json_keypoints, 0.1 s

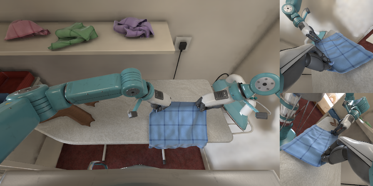R 370 -273 976, 15 0 -99, 6 100 1, 0, tips 14 41 125, 21 49 125, 5 49 127. L 372 -80 976, 15 0 -99, -4 100 -1, 0, tips 13 -40 125, 22 -47 124, 4 -48 125. Base. Head 0 54. Camera 110 0 1457, 58 0 -81, 0 -100 0
{"right": {"points": [352.2, -272.9, 1094.2, 369.4, -282.7, 975.5, 370.6, -262.7, 975.7], "thumb": [14.2, 41.1, 124.8], "index": [20.9, 48.7, 125.1], "middle": [5.3, 48.7, 126.8]}, "left": {"points": [353.6, -80.3, 1094.3, 371.3, -70.3, 975.6, 372.0, -90.3, 975.7], "thumb": [13.3, -39.7, 125.1], "index": [21.8, -46.7, 124.5], "middle": [4.3, -48.4, 124.9]}, "base": [0.0, 0.0, 0.000], "head": [-0.001, 0.950]}

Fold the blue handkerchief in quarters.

{"right": {"points": [360.3, -273.3, 1092.1, 378.2, -282.6, 973.4, 380.1, -262.7, 973.8], "thumb": [18.8, 73.9, 108.4], "index": [18.6, 29.4, 115.3], "middle": [4.9, 35.5, 119.1]}, "left": {"points": [361.7, -78.0, 1091.2, 380.1, -68.4, 972.5, 381.5, -88.4, 972.8], "thumb": [18.7, -74.4, 108.1], "index": [17.8, -26.9, 114.1], "middle": [5.0, -39.1, 119.8]}}
